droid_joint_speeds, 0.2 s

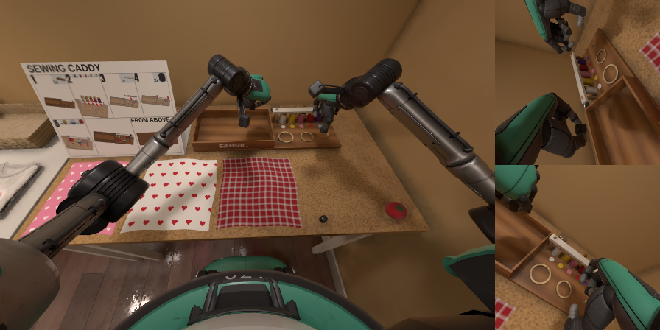R joints 42 53 -33 114 41 -80 39, 533 -245 931, 0 0 -100, 100 -1 0, 24, tips 16 19 106, 17 74 108, 6 43 74, -10 40 66, -21 39 60. L joints 56 11 -46 88 32 -67 -34, 614 -40 944, 54 18 -82, -30 96 1, 5, tips 15 -34 124, 15 -62 125, 7 -45 63, -10 -43 56, -22 -42 51. Torso joints 253. Base. Camera 126 -3 1294, 57 -2 -82, -4 -100 0

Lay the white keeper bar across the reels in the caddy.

[-0.14, 0.16, 0.06, 0.24, 0.04, 0.00, 0.13, 0.75, 0.000, 0.000, 0.000, 0.000, 0.000, 0.000, 0.000, 0.000, 0.000, 0.000, 0.000, 0.000, 0.000, 0.000, 0.000, 0.39, -0.49, -0.20, -0.88, 0.10, 0.32, -0.15, 1.00, 0.000, 0.000, 0.000, 0.000, 0.000, 0.000, 0.000, 0.000, 0.000, 0.000, 0.000, 0.000, 0.000, 0.000, 0.000, 0.003, 0.000, 0.000, 0.00]
